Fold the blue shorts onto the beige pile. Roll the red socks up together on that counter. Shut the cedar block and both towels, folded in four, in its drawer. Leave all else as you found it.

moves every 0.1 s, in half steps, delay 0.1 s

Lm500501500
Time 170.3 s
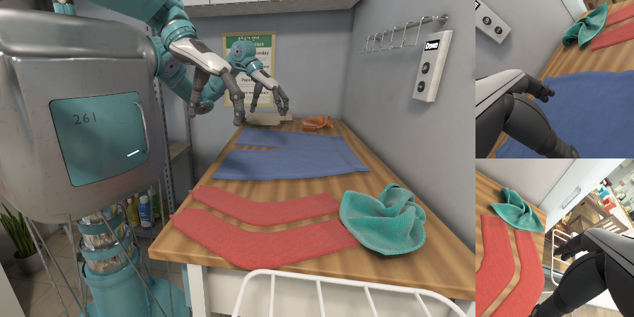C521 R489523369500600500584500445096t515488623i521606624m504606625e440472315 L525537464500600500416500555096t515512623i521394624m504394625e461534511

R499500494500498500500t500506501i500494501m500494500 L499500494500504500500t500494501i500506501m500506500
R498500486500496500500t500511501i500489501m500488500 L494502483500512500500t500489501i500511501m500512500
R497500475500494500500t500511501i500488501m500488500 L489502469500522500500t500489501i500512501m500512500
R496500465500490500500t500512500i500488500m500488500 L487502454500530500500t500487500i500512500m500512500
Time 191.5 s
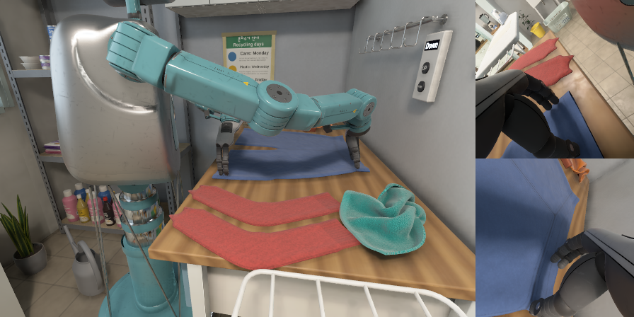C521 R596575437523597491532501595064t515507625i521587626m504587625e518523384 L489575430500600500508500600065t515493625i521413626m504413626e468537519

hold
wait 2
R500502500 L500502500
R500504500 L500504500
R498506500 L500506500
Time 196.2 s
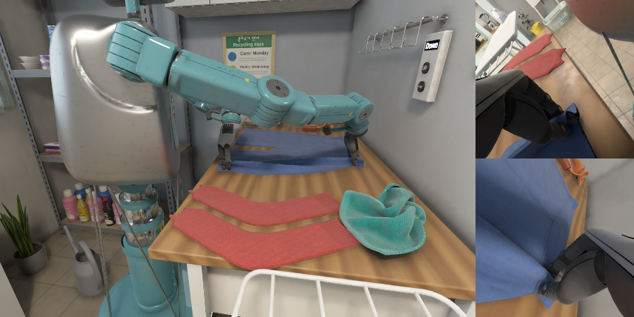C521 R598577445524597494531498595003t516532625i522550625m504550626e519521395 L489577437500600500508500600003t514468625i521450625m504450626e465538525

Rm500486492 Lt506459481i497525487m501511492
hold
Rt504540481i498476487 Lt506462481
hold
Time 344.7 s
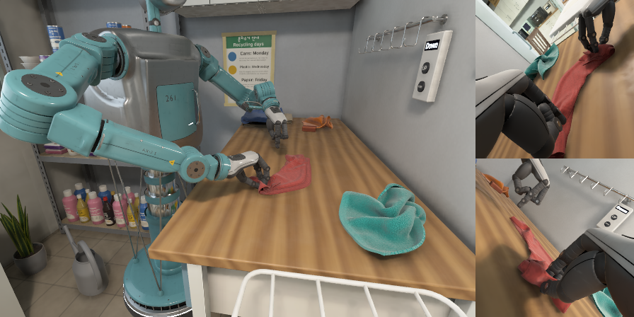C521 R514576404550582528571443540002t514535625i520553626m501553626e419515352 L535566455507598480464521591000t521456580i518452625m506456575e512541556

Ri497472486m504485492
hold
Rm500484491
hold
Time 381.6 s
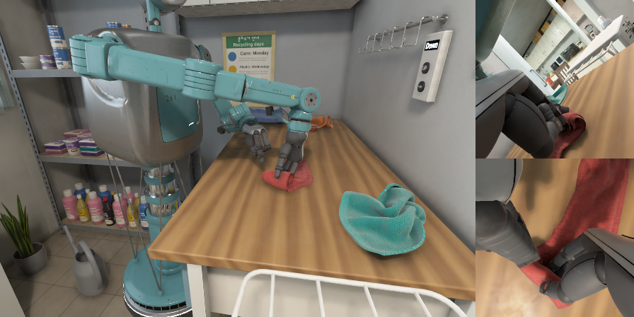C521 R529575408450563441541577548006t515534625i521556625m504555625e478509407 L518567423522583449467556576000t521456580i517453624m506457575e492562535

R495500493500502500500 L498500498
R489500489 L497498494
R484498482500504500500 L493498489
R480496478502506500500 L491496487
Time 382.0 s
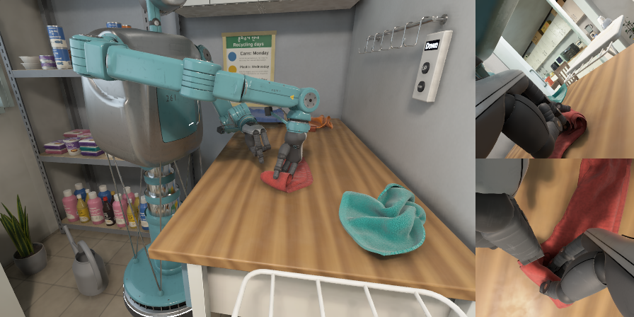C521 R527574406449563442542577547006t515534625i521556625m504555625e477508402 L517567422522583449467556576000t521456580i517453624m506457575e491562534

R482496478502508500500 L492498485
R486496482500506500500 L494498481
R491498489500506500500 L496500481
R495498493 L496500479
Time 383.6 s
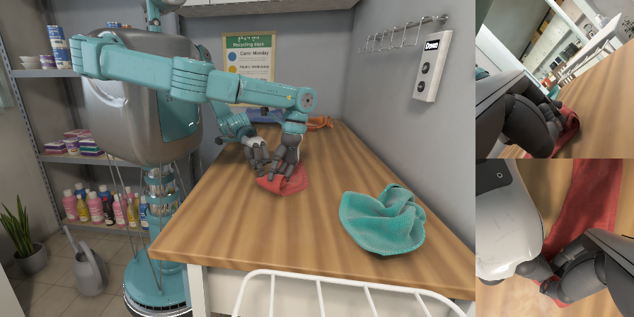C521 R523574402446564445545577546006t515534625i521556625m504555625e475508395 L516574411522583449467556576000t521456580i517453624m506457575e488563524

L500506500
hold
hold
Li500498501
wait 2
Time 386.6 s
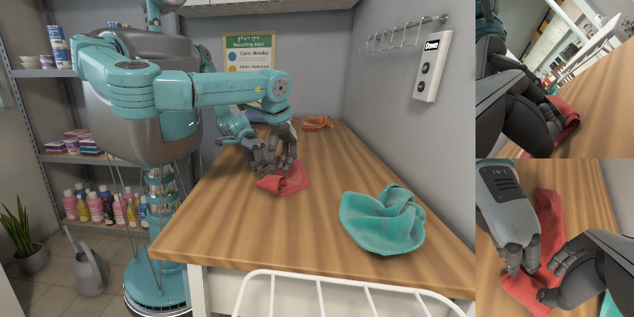C521 R526565403487598488572518567030t515524625i521569625m504569626e449512364 L516575411522583449467556576000t521456580i517452624m506457575e488563524

R483500486523502474500
R482500484523502474500
R480500482523502476500
R480500482521502476500
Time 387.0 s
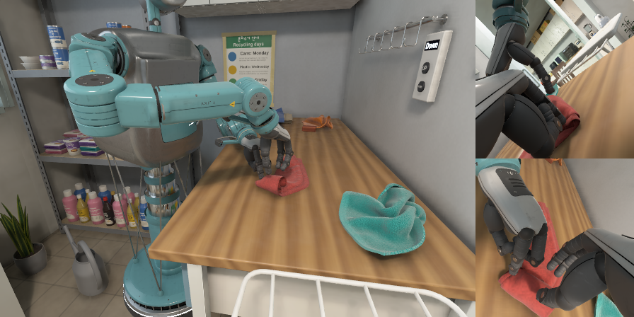C521 R523564401505600504574493567030t515524625i521569625m504569626e435518358 L516575411522583449467556576000t521456580i517452624m506457575e488563524

R484502484518502480500
R487502488514500485500
hold
hold
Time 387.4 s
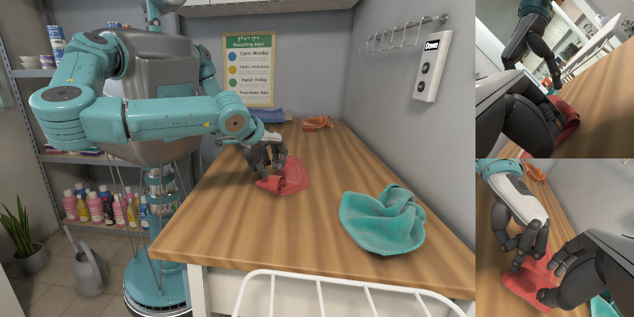C521 R520564398518597516573476564030t515524625i521569625m504569626e427521356 L516575411522583449467556576000t521456580i517452624m506457575e488563524

R500500500500500500500
hold
hold
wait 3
R496506498502500498500t500501500i500499500m500499500
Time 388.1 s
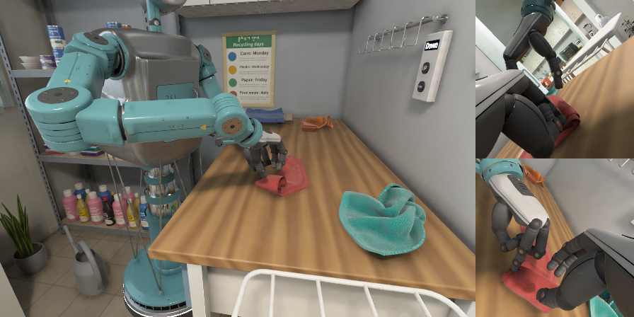C521 R520564398518597516573476564030t515524625i521569625m504569626e427521356 L516575411522583449467556576000t521456580i517452624m506457575e488563524

R491512493505498494500
R485520488509498489500
R483524488512496487500
R487526490509496489500
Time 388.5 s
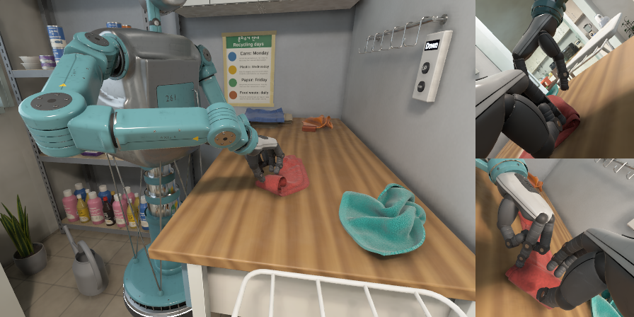C521 R518568396524594522569467564028t515525625i521568625m504568626e422524356 L516575411522583449467556576000t521456580i517452624m506457575e488563524

R494524495505498492500
R498522500
R500522502502500500500
R502520502
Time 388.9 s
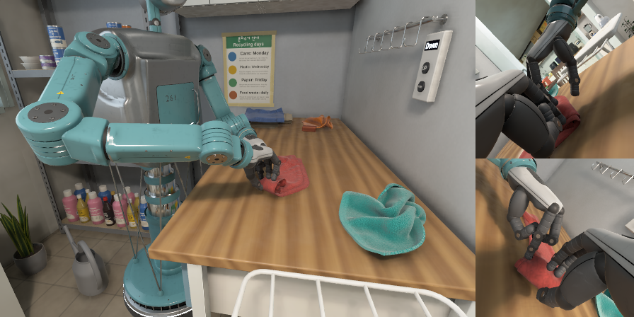C521 R517573396527593525568463564028t515525625i521568625m504568626e420528357 L516575411522583449467556576000t521456580i517452624m506457575e488563524

R502518500e504504502
R502514500e504500500
R500512500
R500506502
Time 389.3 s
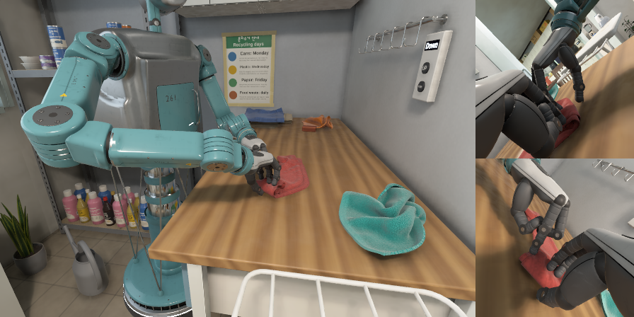C521 R518576396527593525568463563028t515525625i521568625m504568626e421529358 L516575411522583449467556576000t521456580i517452624m506457575e488563524

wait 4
Rm500500499
R500504500500498498500t500506500i500496500m500494500
R500504502502498496500m500495500
R502504502507500493500i500495500
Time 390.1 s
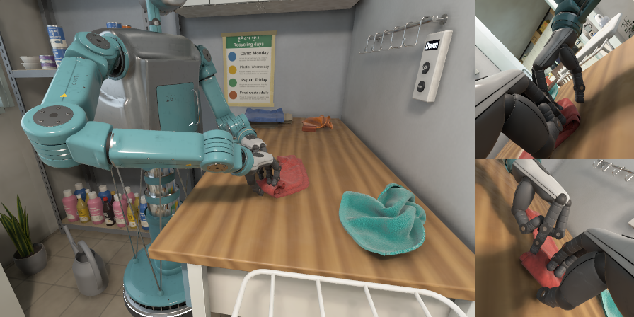C521 R518576396528593526567462564024t515528625i521567625m504566625e420529358 L516575411522583449467556576000t521456580i517452624m506457575e488563524

R502504504511500489500t500505500i500495500m500494500
R502504504513500487500t500505500i500495500
R502504502512500487500t500505500i500495500m500495500
R502504502512500485500t500505500i500495500m500495500
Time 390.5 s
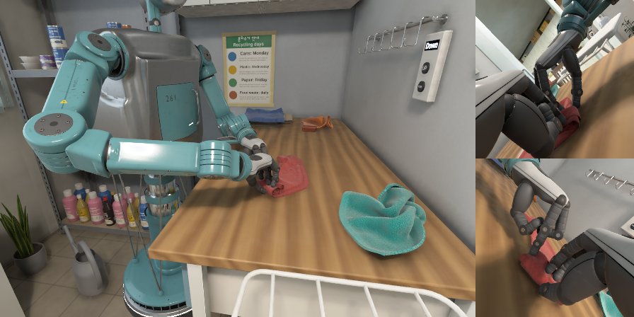C521 R518576397535588533564452560012t515534625i521561625m504560626e418534361 L516575411522583449467556576000t521456580i517452624m506457575e488563524

R502504502512500485500i500494500
R502504504513498487500t502514496i499491497m500495498
R504504504513498487500t503526489i499483493m500490495
R504504502512500487500t503526489i499484493
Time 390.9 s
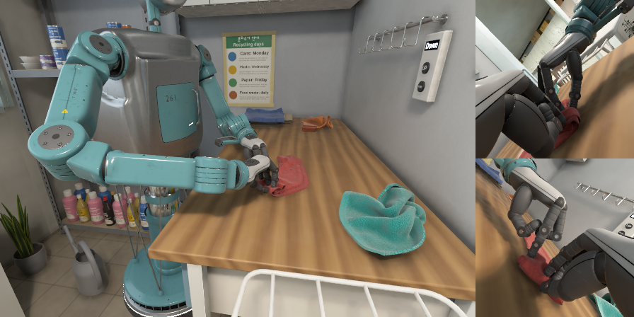C521 R519576398544579542557439555002t515539624i521556625m504557625e417540365 L516575411522583449467556576000t521456580i517453624m506457575e488563524

R502504502507502491500t503519492i499488495m501492497
R500504502505500494500t502516494i499489496m501493497
Rt502513495i500491497m501494498
Rt502512496i500492497
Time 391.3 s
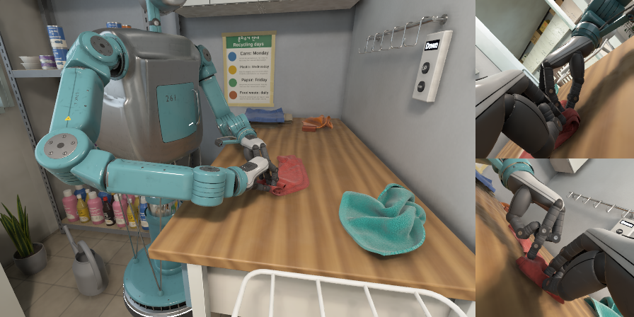C521 R519577398548575545554434552001t514540624i521556625m504556626e416543367 L516575411522583449467556576000t521456580i517453624m506457575e488563524

R502502502500500500500t502510497i500493498m500495498
Rt501508497i499494498m500496498
Rt501507498i500495498
R500502500t501505499i500496499m500497499
Rt501504499i500497499 L500498500
R500500500498500504500 L500492502
R500498500495500506500t501504499i499497499 L500486504
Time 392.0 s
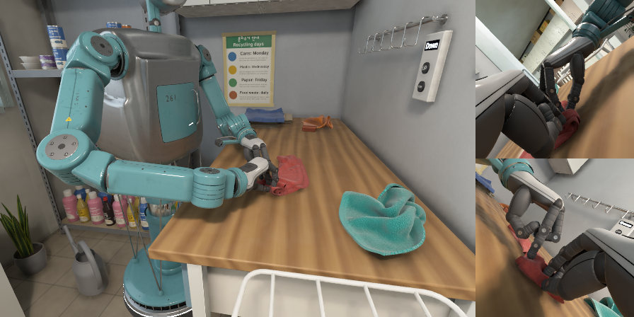C521 R519576398547576545555435552003t515539624i521556626m504556626e416543367 L516574411522583449467556576000t521456580i517453624m506457575e488563524

R498496498495500508500t501503499i500498499 L499482506
R494494495493500507500m500498499 L497480510
R492492495493500507500t500502499 L497482512
R487490488491500509500e493470477 L494484513502500500500
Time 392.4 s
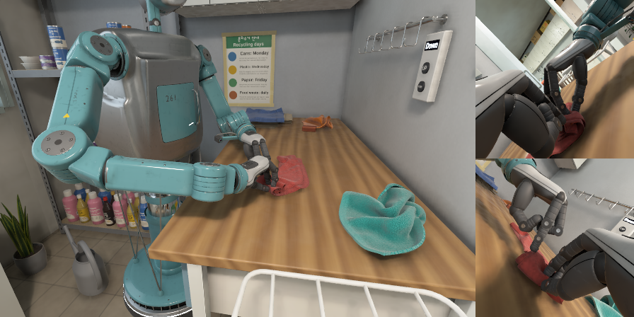C521 R519576398544580541558440555003t515538624i521557625m504556626e416539364 L516571412522583449467556576000t521456580i517453624m506457575e489563525

R478490477491500511500t500504499e487462472 L492486515504500500500
R466488466488500513500t501506498i499497499m500497499 L492486519506500503500
R453488456488500513500t501508498i499495499 L490486521506500503500
R449486454488500513500 L488486521506500503500
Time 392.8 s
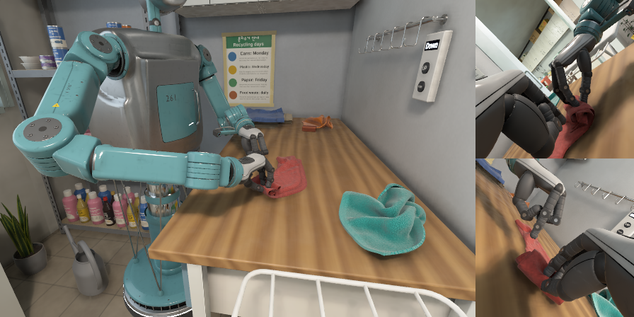C521 R513574392537586535562449559002t515538624i521556625m504556625e411531358 L514568416521585451466553578000t521456580i517453624m506457575e490563527

R451486454488498513500 L488490521506500503500
R462486463488498513500t501506499i500497499 L488494519506500503500
R478488477486500515500t501505499 L488496513506500501500
R491486493484500518500t500504499i500498499 L489498507504500500500
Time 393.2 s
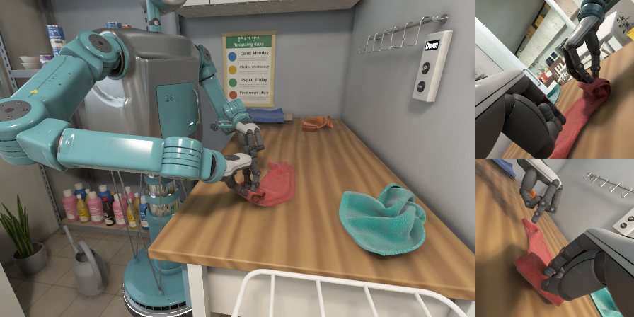C521 R503571383529592527566460563002t515539625i521556626m504555626e406523354 L511566420520587455465549580000t521456580i517453624m506457575e490563529

R502484502479498522500 L492500503
R507484507477498524500t500503499 L492500503
R511486509477498526500 L490500503
R511486509477500526500i500498500 L492500503
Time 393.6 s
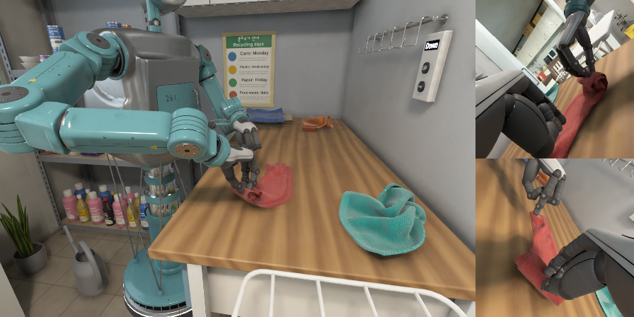C521 R503568383513598513570482569002t515538625i521556625m504555625e412518352 L510566421520587456465548580000t521456580i517453624m506457575e489563529

R513488512477500526500t500503499i500499500 L494500501
R513492513477498526500 L496500502
R515496514475498525500e562482507
R515498514475498523500
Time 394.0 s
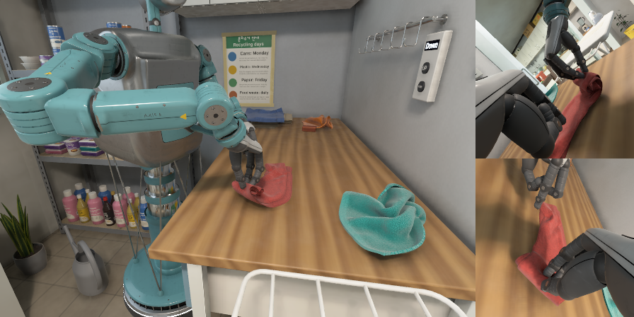C521 R505566385494600495571507570002t515538625i521556626m504555625e424515353 L508566422520587456465548580000t521456580i517453624m506457575e488563530

R517500514475498523500m500499500
R516502516475498525500
R518502518475498525500
R520502520477498524500
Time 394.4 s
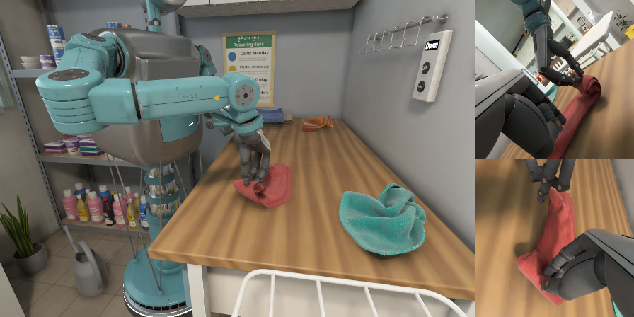C521 R507566387477594477566533567002t515538625i521556626m504555626e439513358 L508566422520587456465548580000t521456580i517453624m506457575e488563529

R522504523477498524500
R520504520477498522500
R516502516482498516500
R509502511489498511500
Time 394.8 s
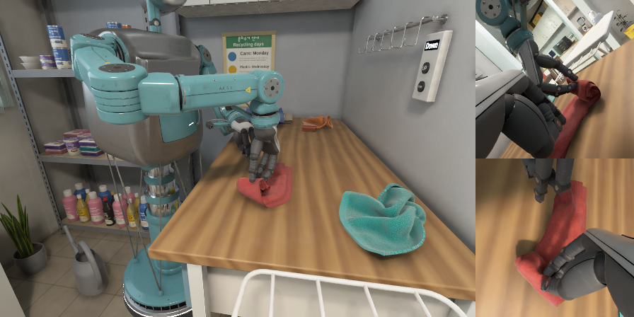C521 R511567391462584462558554561002t515538625i521556626m504555626e452511366 L508566422520587456465548580000t521456580i517453624m506457575e488563529

R504500504
hold
hold
hold
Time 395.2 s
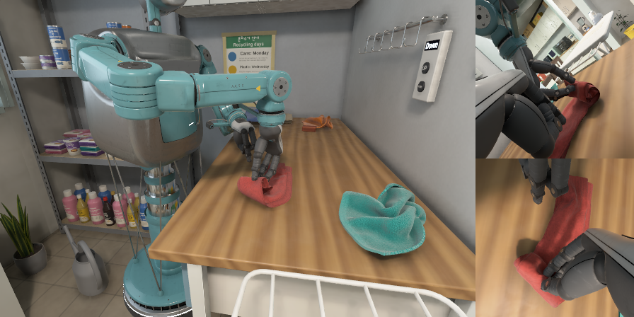C521 R512566391460582459556558559002t515538625i521556626m504555626e454510367 L508566422520587456465548580000t521456580i517453624m506457575e488563529

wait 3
R504502502496500504500
R507502507491500507500t501510497i500494498m501497498
R511502511487498513500t502521491i499486494m501493496 L500500500
R512504515484498514500t504532484i498479490m501489494
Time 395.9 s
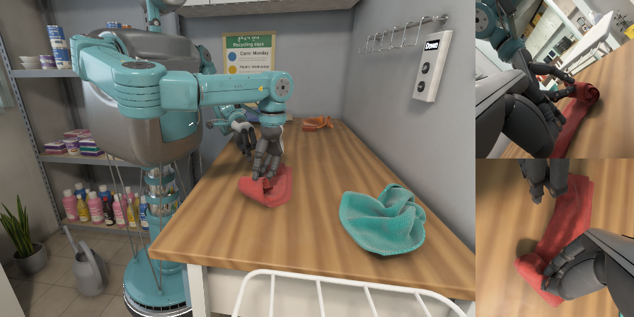C521 R512567392457578455554562557000t515539624i521555625m504554625e458510371 L508566422520588456465548580000t521456580i517453624m506457575e488563529

R514506516482498516500t505535482i498478489m501488494
R515508514482498518500
R515510514482498514500 L502500500
R513510513485496510500 L504500502
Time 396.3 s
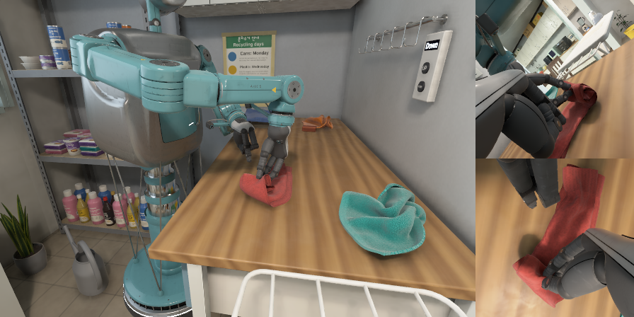C521 R515568395449566445545575549000t515541624i521554625m505554625e467510382 L508566422520588456465548580000t521456580i517453624m506457575e488563529

R513510513489496511500 L507500507
R513510513491496509500 L509500511500500502500
R509508513491496507500 L511500511
R505506509493496505500 L509500507
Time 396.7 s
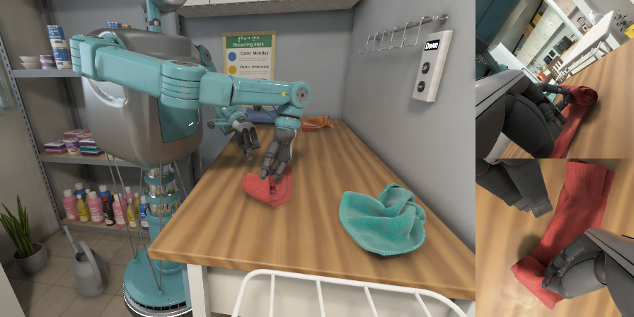C521 R518570397446557438538582543000t515541624i521554625m506554625e472510390 L510566423519588456465548580000t521456580i517453624m506457575e489563531

hold
hold
L500500500
hold
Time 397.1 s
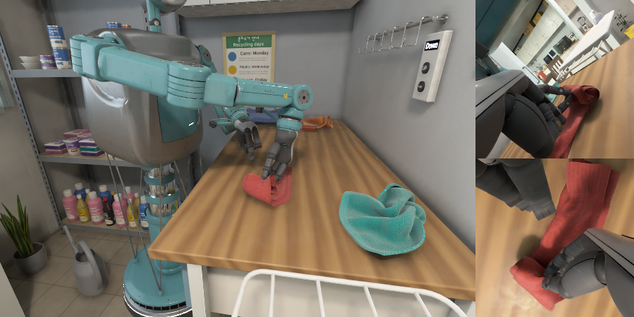C521 R518570398446555436536583542000t515541624i521554625m506554625e473510392 L511566424519588456465548580000t521456580i517453624m506457575e490563532

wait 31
R506506505502500498500
R509510507504500496500
R507510507507498495500
R506510505509496491500
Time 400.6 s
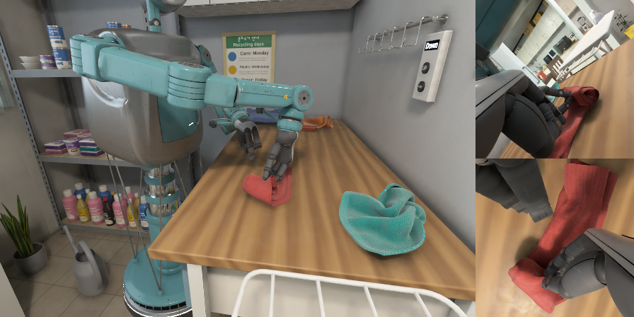C521 R519571399447557438537582544000t515541624i521554625m506554625e473511392 L511566424519588456465548580000t521456580i517453624m506457575e490563532

R502512504513496487500
R500512504515498488500
R500508502511498491500
hold
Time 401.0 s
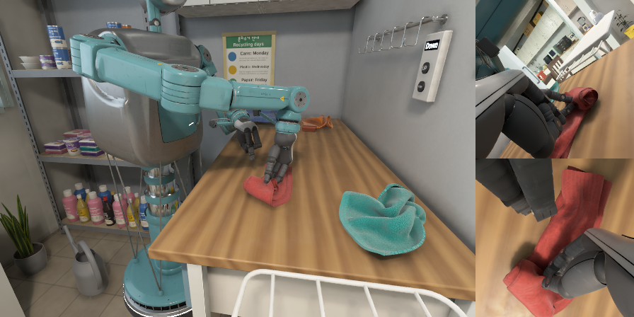C521 R520574400453567442542574552000t515541624i521554625m506554625e470513387 L511566424519588456465548580000t521456580i517453624m506457575e490563532

Rm499488494
hold
hold
Ri499477488
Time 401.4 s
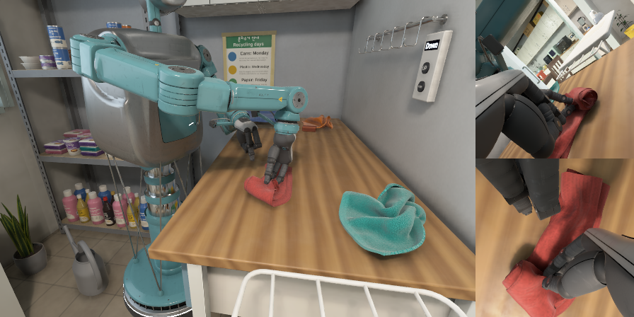C521 R520574400454568443542573553000t515542624i520554625m503552624e469513387 L511566424519588456465548580000t521456580i517453624m506457575e490563532

Rt505534482
L498500498
L496498485498500500500
Rt505534481i499476488m502489494 L493498469496500498500
L491498453494500497500e496500461
